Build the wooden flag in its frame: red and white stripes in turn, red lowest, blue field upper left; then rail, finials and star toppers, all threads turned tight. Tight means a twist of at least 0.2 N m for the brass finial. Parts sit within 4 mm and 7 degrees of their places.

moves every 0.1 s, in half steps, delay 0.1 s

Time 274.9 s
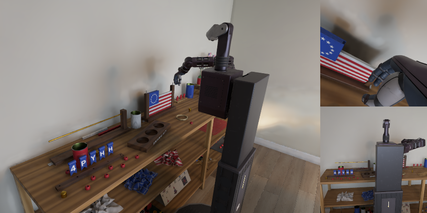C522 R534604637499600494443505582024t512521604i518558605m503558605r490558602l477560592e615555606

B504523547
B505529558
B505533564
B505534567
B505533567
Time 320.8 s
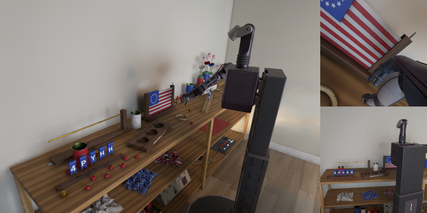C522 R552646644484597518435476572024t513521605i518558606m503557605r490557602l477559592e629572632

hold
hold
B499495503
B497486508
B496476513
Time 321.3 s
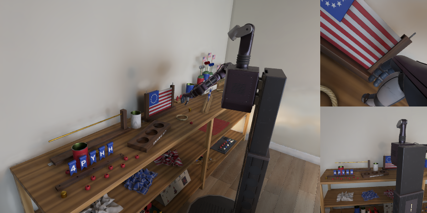C522 R551646644484597519435475572024t513521605i518558606m503557605r490557602l477559592e629572633

B494468517
B493461520
B492454524
B491450527
B491447529
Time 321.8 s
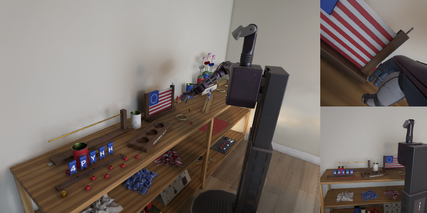C522 R553646657482597517430475567024t513521605i518558606m503557605r490557602l477559592e631572649

B491444530
B491445529
B491446529
B491449527
B492455524
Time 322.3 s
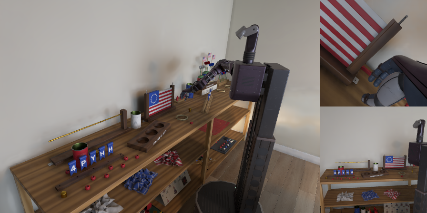C522 R554647674480597515423475559024t513521605i518558606m503557605r490557602l477559592e631572675

B493461521
B494467518
B495475514
B497484509
hold
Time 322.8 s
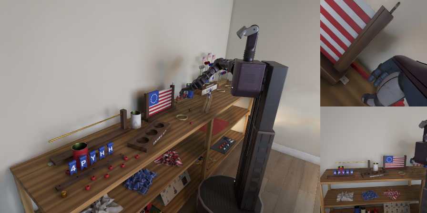C522 R553647685479597513419475553024t513521605i518558606m503557605r490557602l477559592e630572693

hold
hold
hold
hold
R486504509t500501500i500498500m501499500r499499500l500499500
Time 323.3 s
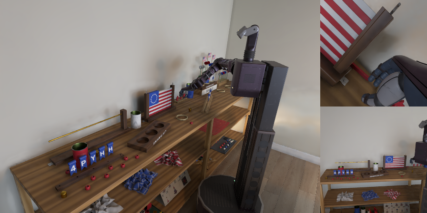C522 R553646685479597514419475553024t513521605i518558606m503557605r490557602l477559592e630572694

R469508513
R453510518m500499500
R445512525500498500500
R437516532
R430518535
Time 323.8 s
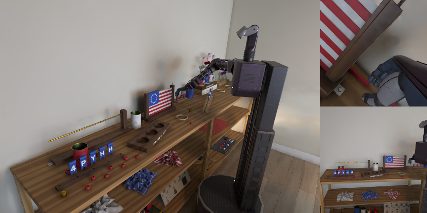C522 R542649691480597513418476553022t513522605i518556606m503556605r489557602l477559592e623573693

R430522535e437512477
R435526531e433514472
R444528528e441520472
R457532523500498500500e455528473
R472532516
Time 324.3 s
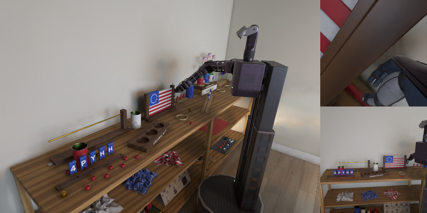C522 R525657700480597513418476552021t513522605i518556606m503556605r489557602l477559592e607577686

R484528508
R494516502
hold
hold
hold
hold
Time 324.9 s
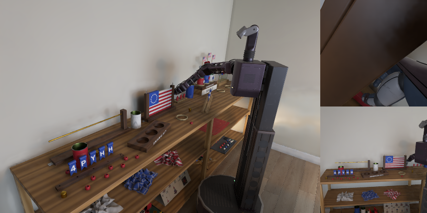C522 R522662702479597512418476552021t513522605i518556606m503556605r489557602l477559592e602582683

hold
R497512497500502500500
R494526494
R493532492502502499500
R496530495
R499524496
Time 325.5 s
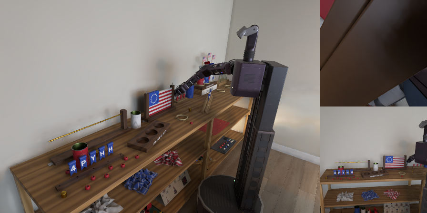C522 R521666701480597513419476553021t513522605i518556606m503556605r489557602l477559592e600586680

R502518499
hold
R503502497
R501502497
Rt499499500
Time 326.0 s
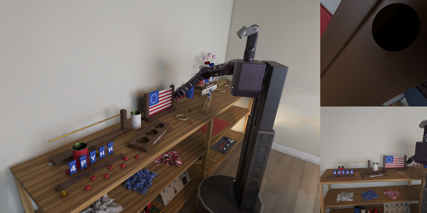C522 R520670701480597513419476553020t513523605i518556606m503556605r489557602l477559592e599589678

hold
R500504500497500497500
R500506500495500493500t500498500
hold
Rt499497500
hold
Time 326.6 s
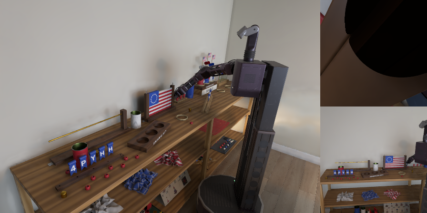C522 R521671701483598511418479554019t513524604i518556606m503556605r489557602l477559592e597588677

Rt499496501
Rt499501501i500494500m500495500r500496500l500495500
Rt500502501
R500504500t500503501i500494500m500495500r500496500l500495500
Rt500504500m500496500r500496500l500496500
Rt500502500m500499500r500496500
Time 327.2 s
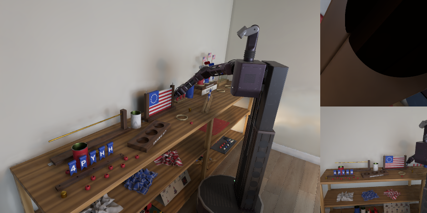C522 R521670701483598511418480553012t513526605i518550606m503551605r489552602l477553592e597588677

Rt501512496i499492497m500497498r500492500l500493500
R499502498t502521491i499487494m501495497
R500492500t502522491i499487495m501494498r501497499
R500478500r501495498l500498500
R505464502t501522490i499486494m500495498
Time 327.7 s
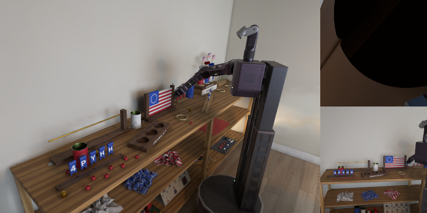C522 R520670701483598511418480553007t514529604i518549605m504548605r489547602l477546592e598588678

R511454507t501520491i499486494m500496498r501497499e514462521
R515448512t500517493i499489495m500497498e519454523
R516444516t500515494i499490496m500498499e528460526
R519436519t499514495r500498499e538460529
R521430524e544462529
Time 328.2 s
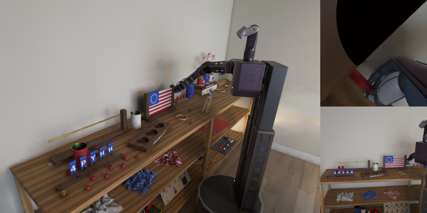C522 R523657705483598511418479553007t514529604i518549605m504548604r490546602l477545592e602578683

R524422528i499490497e550462529
R527416529
R529410530e557464525
R527406529t499513496m500498500
R518404511t499512496i499491496
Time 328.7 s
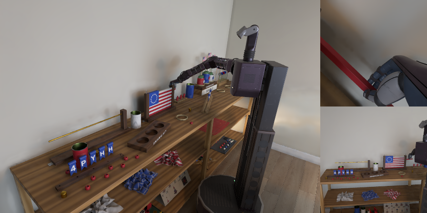C522 R530635713483598511418479554008t514528604i518549606m504548604r489546602l477545592e616568691

R506406485i500492497m500499500
R485424452501500502500t499511497i500493498
R468444426503500501500t499510497
R457462413
R453468408503502501500t499509498i499494498r500499499e445478481
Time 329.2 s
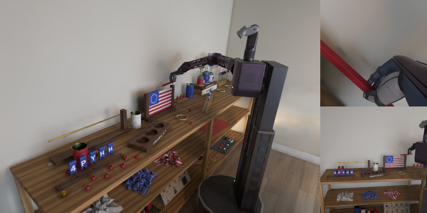C522 R527615703482598512418478553008t513528604i518548606m504548605r489546602l477545592e621561692

R456470409t499507498i499495498m500500499
R459470413t499507498i500496498
R464474421t499506498m500501500r501500500
R467476429502500499500t500508497
R472480438503500501500t500512496i499494498m500498499r500499500
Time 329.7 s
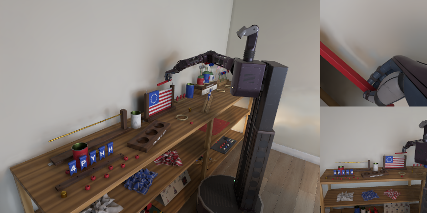C522 R516608681482597513419477554009t513527604i518548605m504549605r490547602l477545592e607557687

R479484450t501516495i499491497m500496499r500498499e467488480
R490490472t501518493i499489496m500496498r500497498e483486487
Rt501518493i499488495m500496498e494494496
Rt501517494i499489496
R502498499t501515494m500497499r500499500
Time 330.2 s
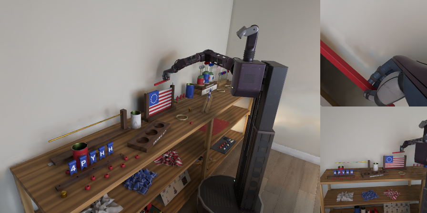C522 R512605673481597514419476554007t513529604i517548605m503548604r489547601l477545592e600554682

R503500497t500514495i500490496
R512504487499500503500t500513495m500498499
R525512481498500505500t500512496i500491497
R533516478498498505500t500512496i500492497
R531518479498496505500
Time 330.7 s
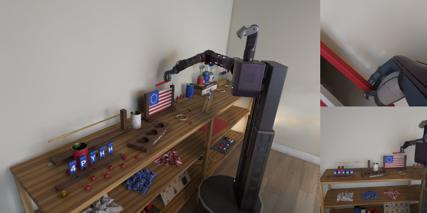C522 R515607670479597513419475554008t513528604i517548605m503548604r489547602l477545592e601555683

R519520487
R507518495499498503500
R501510497t501514495
Ri500491497
hold
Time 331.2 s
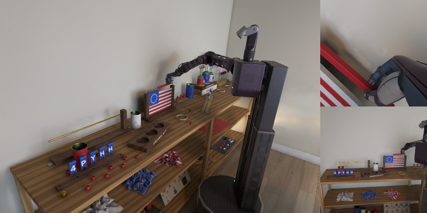C522 R518612669476596512419474552008t513528604i518548605m503548604r489547602l477545592e604558685

Rt501515495m501497499r501498499
R501498497501502502500
R503502497510502509500t500514495r500498499
R504506492517504518500
R503508490520504521500t500513496i499492497
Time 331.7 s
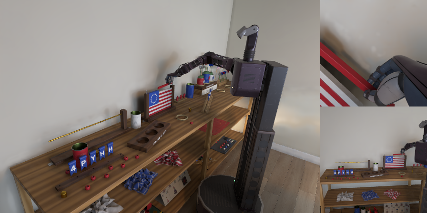C522 R518612669472595516421468552008t513528604i519548606m504548604r490548601l477545592e604558685

R503508490518504521500m500498499
R504510492511502513500t500512496
R502510495
R500508494t500512496i499493497
R497504492
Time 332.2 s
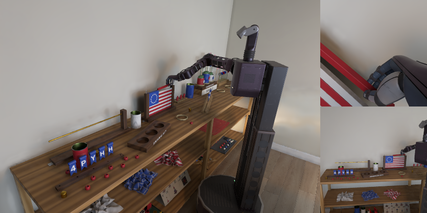C522 R518614668462589526427454550008t513528604i519548605m504548604r489547601l477545592e602563685

R497502492501500502500
R499502492499500503500t500513495i499492497e494496496
R502504495497500503500t501515495i499491497m500497499
R504502494t501516495i499490497m500496499l500499500
R506502494497500499500t501517494i499489496
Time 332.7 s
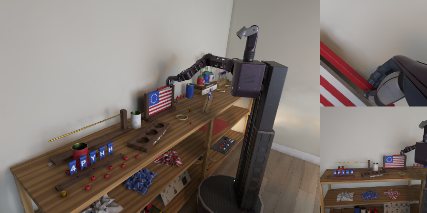C522 R518616667460588525428453550008t513528604i518548605m504548604r489547601l477545592e601563684

R509502495496500495500t501516494
R506500498490500489500t501513496i499491497m500497499
R501500502485500482500t500511497i500493498
R499502504482502479500t500509498m500498499r500499499
R499502503480502479500t500507498i500494498
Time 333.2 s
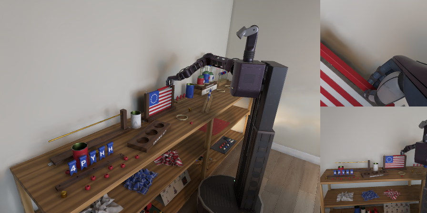C522 R518616666469594517424465554008t513528604i518549606m504548605r489548601l477544592e602561684

R497504503481500481500t500505498i499495498m500499499
R497504503484500484500t500503499i499496499r501500500
R498500501490500491500r501501501
Rt500508498i500495498
R501498497t501510497i500494497m500498499
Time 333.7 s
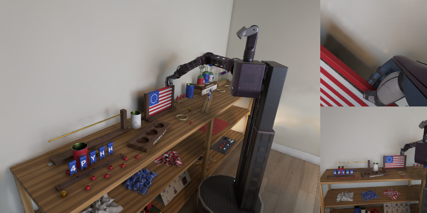C522 R518618667482598504420483558009t513527605i518548606m504549605r490549602l477544592e602559684

Ri500494498
Rt501511497i499493498m500497499r500499500l500499500
R502502499499500503500t501513496i499491497
R502504499
R502506499t501511496i499492497r500499500
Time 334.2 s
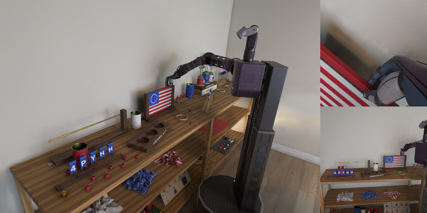C522 R518618667481598504420482558008t513528604i518548606m504548605r490549602l477544592e602560684

R502506499498500501500t501510497i499493498
R501504497t500509497
hold
R501500497t500509498
Rt500508498i500494498
Rt500506498i500495498m500498499
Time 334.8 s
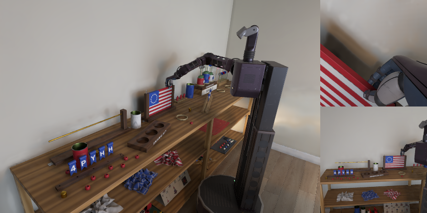C522 R518619667481598503420483558008t513528604i517548606m504548605r490548602l477544592e602561684

Rt500502500i500498500m500499500
Rt500499500i500501500m500501500r500501500l500501500
Rt500497500i500503500m500504500r500504500l500504500
Rt500495500i500505500m500505500r500506500l500505500
Rt500493499i500510499m500507500r500509500l500512500
Rt500496499i500507499m500506500
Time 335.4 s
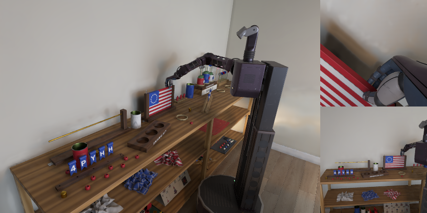C522 R518619667481598503420483558015t513524605i518551606m504552605r490552602l477547592e602561684

Rt500499500
R501496497l500505500
R502484493
R501472485
R500470464i500499500e489480491
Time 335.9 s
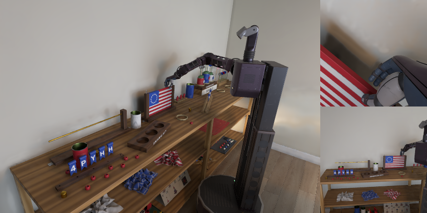C522 R518618667481598503420483558025t513521605i518558605m504557605r490558602l477559592e602560684

R499476443
R499486424
R500494413
R498500401500498500500e451492462
R497506393500494500500e441478446
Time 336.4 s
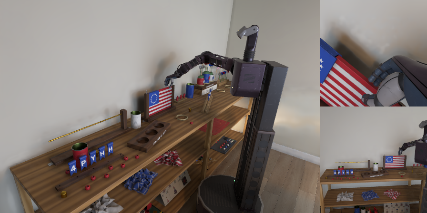C522 R517613652481598503420483558024t513521605i518557605m504558605r490558602l477559592e595557680

R495512387501490497500e439488441
R495516387503488497500
R494522390501484496500
R492524391501482496500
R492524391501482496500e452512430
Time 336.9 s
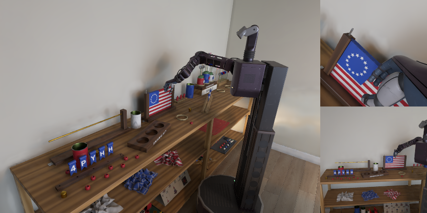C522 R516617623483598502415484550024t513521605i518557605m504558605r490558602l477559592e580556664

R493524388501480496500e454514423
R493526388503480497500e460516423
R492526391503482497500e466518421
R492524391501482497500e472518419
R492522393501480497500
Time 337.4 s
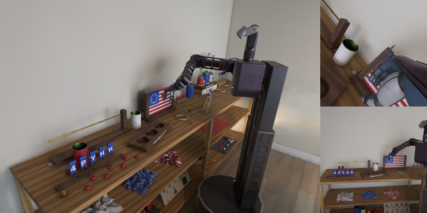C522 R513624594487599502407487535024t513521605i518557605m504558605r490558602l477559592e568561643

R495522400503482497500
R494518411501484497500
R495516425501488497500
R497512444502490499500
R499508466
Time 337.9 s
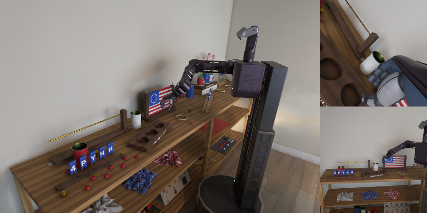C522 R511630569490599502403489520024t513521605i518557605m504558605r490558602l477559592e564567624

hold
hold
hold
hold
hold
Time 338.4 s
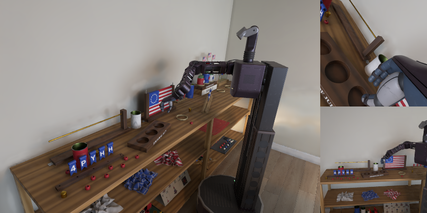C522 R511631565489599502402489518024t513521605i518557605m504558605r490558602l477559592e563568620

hold
R504498501
hold
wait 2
R501500497 B500502500
B501505498
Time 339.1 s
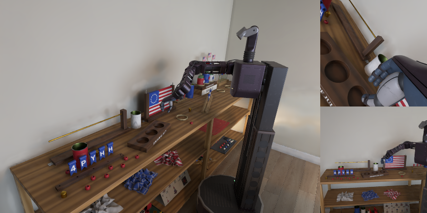C522 R511631565489599502402489518024t513521605i518557605m504558605r490558602l477559592e563568620

R501500497 B502511496
B502517494
B503522491
B504528489
B505533488
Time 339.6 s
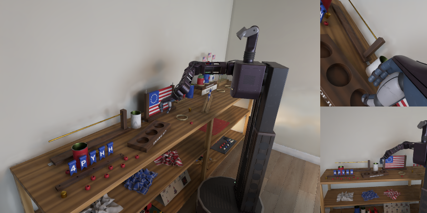C522 R509631561489599502403489519024t513521605i518557605m504558605r490558602l477559592e562568615

B506538486
B507542484
B507547482
B507551480
B508556479
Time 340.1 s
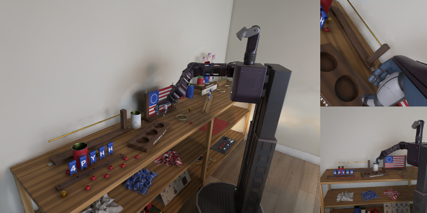C522 R501631549490599503404489525024t513521605i518557605m504558605r490558602l477559592e558568600

B509559478
B510563476
B511564475
B511567475
B511569474
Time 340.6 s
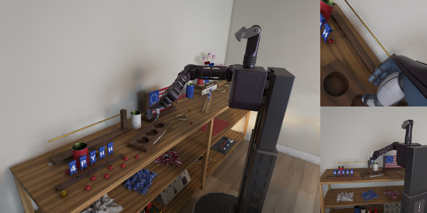C522 R488631531490599504406489533024t513521605i518557605m504558605r490558602l477559592e549568576

B511572473
B511571473
B512573472
B512572472
B512571473
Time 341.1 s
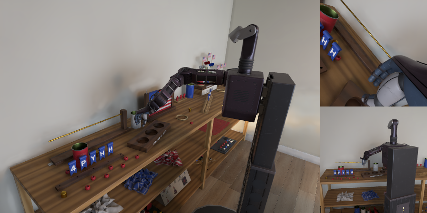C522 R471631510490599505410489543024t513521605i518557605m504558605r490558602l477559592e536568550

B511572473
B511571473
B511568474
B511566475
B510564476
